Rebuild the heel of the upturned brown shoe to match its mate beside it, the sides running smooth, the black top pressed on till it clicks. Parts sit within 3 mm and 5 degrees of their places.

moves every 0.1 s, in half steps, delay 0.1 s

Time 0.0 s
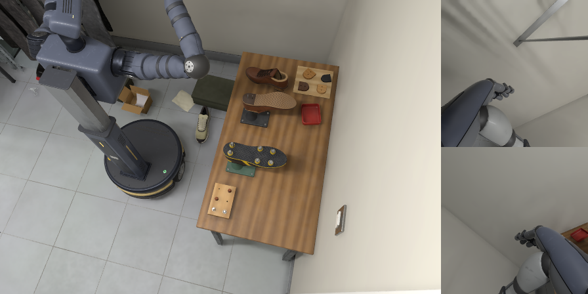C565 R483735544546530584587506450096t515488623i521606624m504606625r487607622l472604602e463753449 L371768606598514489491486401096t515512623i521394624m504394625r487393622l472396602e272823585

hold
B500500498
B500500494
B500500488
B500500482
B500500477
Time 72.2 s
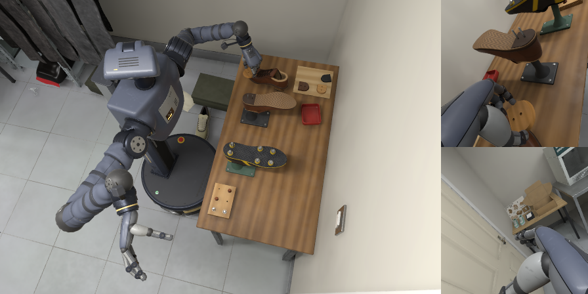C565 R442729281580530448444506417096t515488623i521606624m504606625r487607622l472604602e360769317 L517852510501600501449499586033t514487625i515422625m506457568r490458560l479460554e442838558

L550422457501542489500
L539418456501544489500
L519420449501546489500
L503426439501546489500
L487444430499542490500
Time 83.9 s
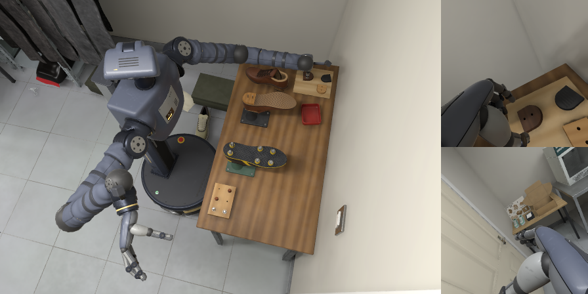C565 R442729281580530448444506417096t515488623i521606624m504606625r487607622l472604602e360768317 L590871522512599498485500401040t515491624i515416625m506456574r490460566l478461560e502831521

L501512504
hold
hold
L503514500
L504528502
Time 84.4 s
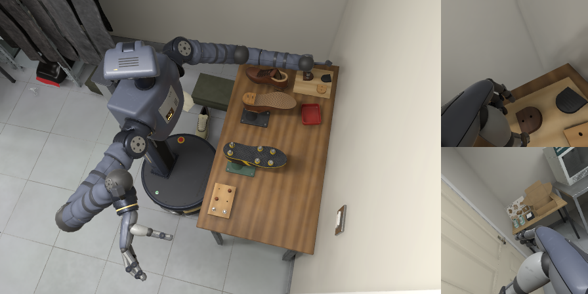C565 R442729281580530448444506417096t515488623i521606624m504606625r487607622l472604602e360768317 L590873523512599498487500401040t515491624i515416625m506456574r490460566l478461560e503831520

L506532500e500500494
L504530499500498497500
L503526500
L500524500500500500500
L500518500
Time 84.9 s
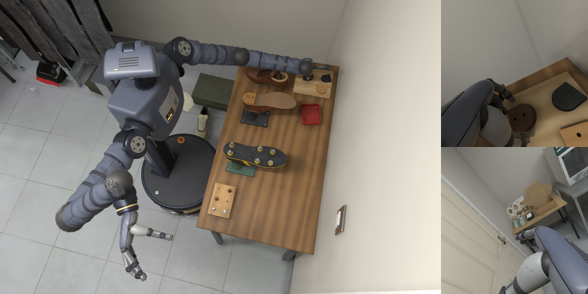C565 R442729281580530448444506417096t515488623i521606624m504606625r487607622l472604602e360768317 L592882523513599498488500401040t515491624i515416625m506456574r490460566l478461560e503832518

L500512500
L500506500
hold
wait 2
Lt500496500i500505500
hold
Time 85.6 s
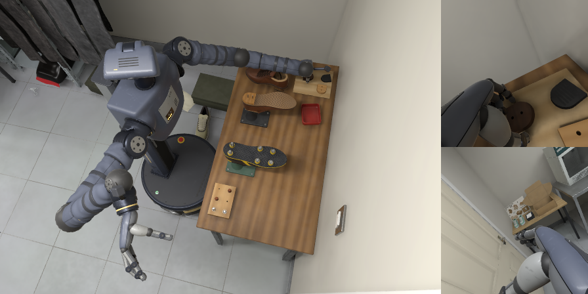C565 R442729281580530448444506417096t515488623i521606624m504606625r487607622l472604602e360768317 L591884523513599498488500401039t515491624i515416625m506456574r490460566l478461560e503832517

Lt500496500i500505500
Lt500496500i500505500
Lt500496500i500505500
Lt500496500i500505500
Lt500501500i499500500
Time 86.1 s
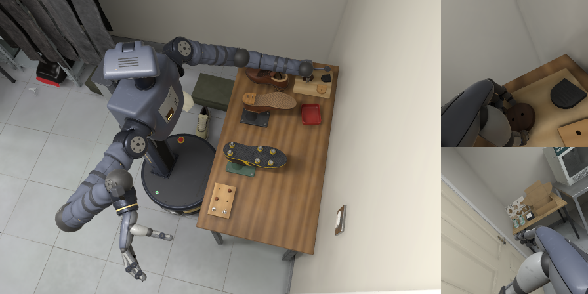C565 R442729281580530448444506417096t515488623i521606624m504606625r487607622l472604602e360769317 L591884523513599498488500401032t515488624i515424625m506456574r490460566l478461560e503832517

Lt500496500i500503500m500500499r500500499l500500499
Lt500495499i501504499m500500497r500500497l500500497
Lt500493499i501505499l501500497
L500498500i501505500m500500497r500500497
L500490500t500494500i500505500m500500497r500499497l501499498
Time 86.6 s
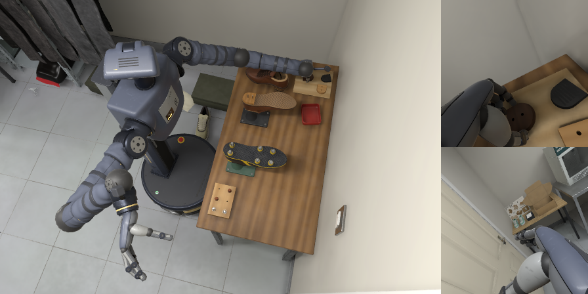C565 R442729281580530448444506417096t515488623i521606624m504606625r487607622l472604602e360769317 L591884523513599498488500401031t515487624i515425625m506456571r490460563l479461557e503832517

L498476501m500500497
L497460500i500506499r500499498l500499498
L493444495500508500500
L490426488500520500500
L481416484500536500500
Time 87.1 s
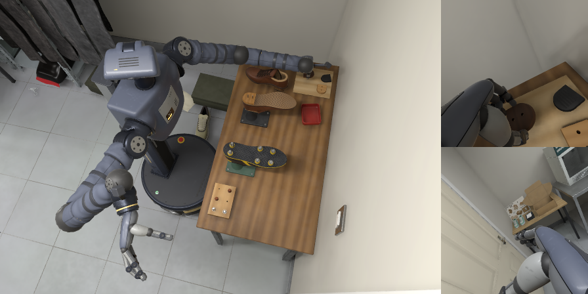C565 R442729281580530448444506417096t515488623i521606624m504606625r487607622l472604602e360768317 L590873522513599498483500401031t515487624i515425625m506456568r490459560l479459554e502831520

L473412478500548500500e474486568
L467418471500556503500
L463426466500560503500
L460434463500562500500
L457440460500564500500
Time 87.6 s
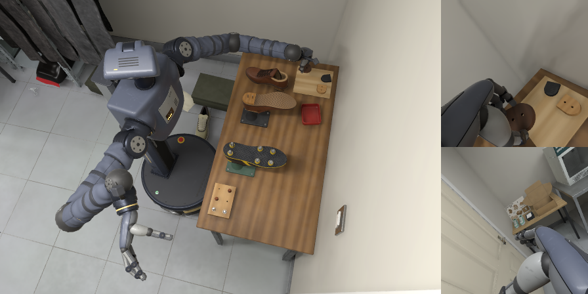C565 R442729281580530448444506417096t515488623i521606624m504606625r487607622l472604602e360768317 L582851514510599493439501421031t515487624i515425625m506456568r490459560l479459554e496828536

L455446457498564501500
L455452457498564501500
L454456456498564501500e474468546
L452460454498564501500
L452464454498564501500
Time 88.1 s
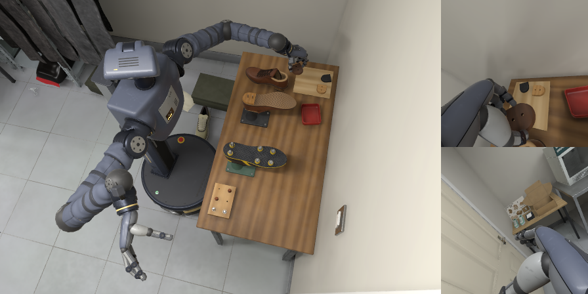C565 R442729281580530448444506417096t515488623i521606624m504606625r487607622l472604602e360769317 L569838502504599489405501469031t515487624i515425625m506456568r490459560l479459554e488821549

L452468454498564501500
L452470454498564501500
L451474453498564501500
L451478453498566501500
L454480453498566501500
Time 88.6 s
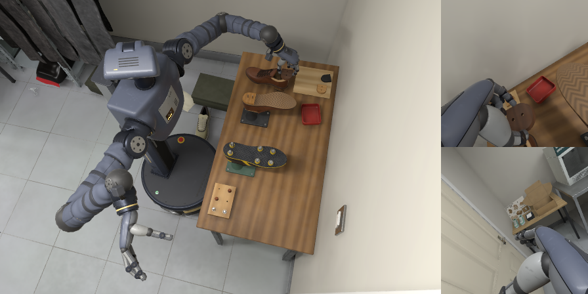C565 R442729281580530448444506417096t515488623i521606624m504606625r487607622l472604602e360768317 L555830489497599489404500529031t515487624i515425625m506456568r490459560l479459554e484815556

L454482453497564500500
L452484451498564501500
L454486453498564501500
L454488453498566501500
L455492454498566501500
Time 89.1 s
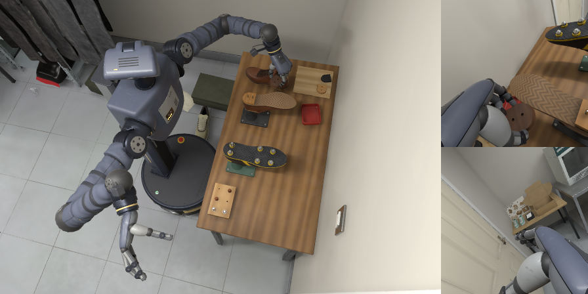C565 R442729281580530448444506417096t515488623i521606624m504606625r487607622l472604602e360768317 L542825477491599493439500579031t515487624i515425625m506456568r490459560l479459554e487816553

L456494456498564501500
L459496459498564501500
L460500460500566503500
L466504466501560502500
L474504473500552500500
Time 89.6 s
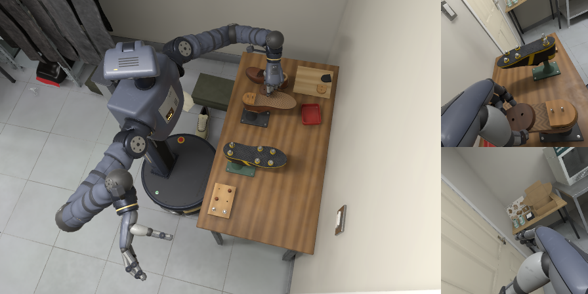C565 R442729281580530448444506417096t515488623i521606624m504606625r487607622l472604602e360768317 L530825465488599500497500600031t515487624i515425625m506456568r490459560l479459554e496820542

L481506482500540500500
L488508489500526500500
L492506494498514501500e505494496
L496506498e499488508
Le498490510
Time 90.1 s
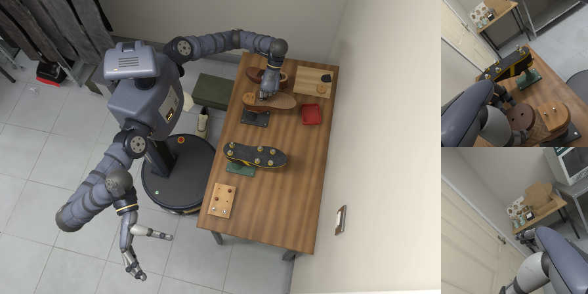C565 R442729281580530448444506417096t515488623i521606624m504606625r487607622l472604602e360768317 L526826462488599503524500597031t515487624i515425625m506456568r490459560l479459554e501821535

L499502498500500500500
L500500500
L500500500
hold
L488502505
L465506512
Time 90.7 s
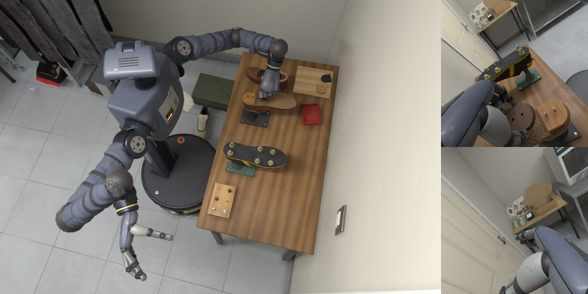C565 R442729281580530448444506417096t515488623i521606624m504606625r487607622l472604602e360769317 L526827462488599503524500597031t515487624i515425625m506456568r490459560l479459554e500820536

L449508518500500503500
L446510520
L456512517
L472512511
L485512505
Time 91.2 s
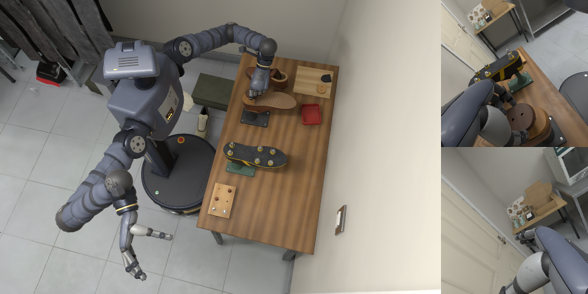C565 R442729281580529448444506417096t515488623i521606624m504606625r487607622l472604602e360769317 L515829466488599503524501597031t515487624i515425625m506456568r490459560l479459554e493820545

L496512501
L500512500
L500510500
L500510500
L500512500
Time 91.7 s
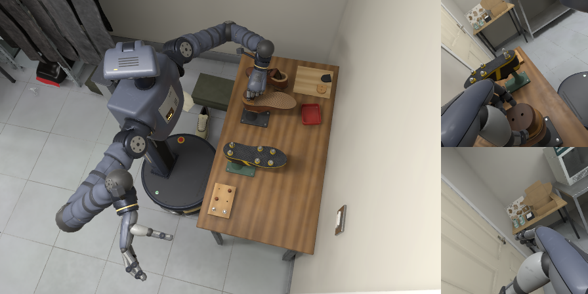C565 R442729281580530448444506417096t515488623i521606624m504606625r487607622l472604602e360769317 L513832466487599503524501597031t515487624i515425625m506456568r490459560l479459554e491821547

L500516500
L500518500
L500520500
L500518500
L500514500
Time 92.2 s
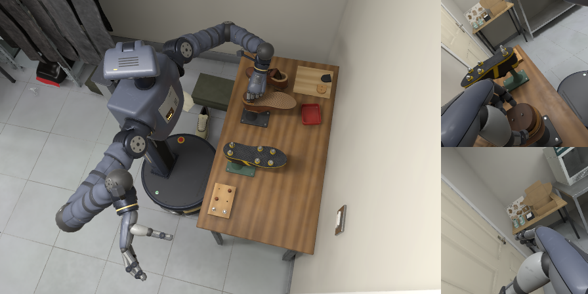C565 R442729281580530448444506417096t515488623i521606624m504606625r487607622l472604602e360769317 L513837466487599503524501597031t515487624i515426625m506456568r490459560l479459554e489822548

hold
L500502500
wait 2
Lt499497500i500502500
Lt499500500i500501500
Lt500502500i500498500
Lt500503500i500497500
Lt500504500i500496500
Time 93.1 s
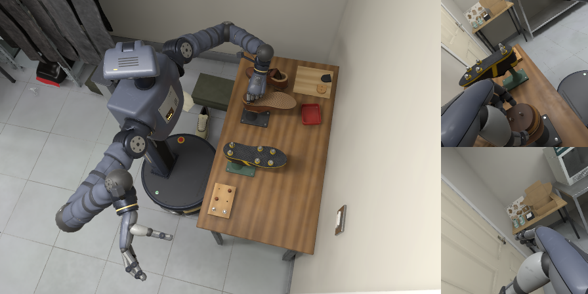C565 R442729281580530448444506417096t515488623i521606624m504606625r487607622l472604602e360769317 L513839466487599503524501597033t515489624i515424625m506456568r490459560l479459554e489822548

Lt500506500i500491500m500500502r500500502l500501501
Lt500502500m500500504r500501503l500501503
Lm500500505l500502503
Lr500501503l501501503
Lt500499500m500500502r500500502l500500502
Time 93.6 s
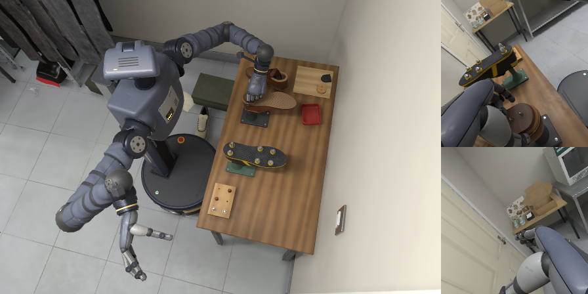C565 R442729281580530448444506417096t515488623i521606624m504606625r487607622l472604602e360769317 L513839466487599503524501597042t515493624i515415625m506457573r490460563l478461557e489822548

L500494500r500500502
L500482500m500500501l500500501
L504470502r500500501
L512460505
L528456510499492498500
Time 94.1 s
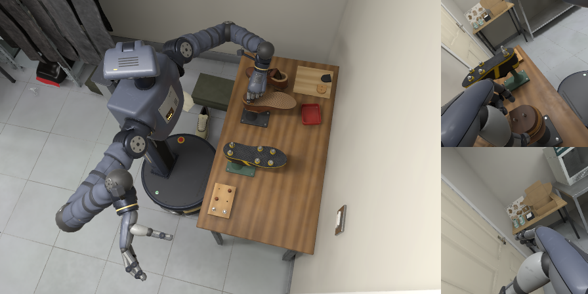C565 R442729281580530448444506417096t515488623i521606624m504606625r487607622l472604602e360769317 L514834466487599503524501597041t515492624i515415625m506457574r490460566l479461559e490821547

L550460518498478494500
L570468526498466489500
L584476533500458484500
L591486535500454484500
L595492534501454483500
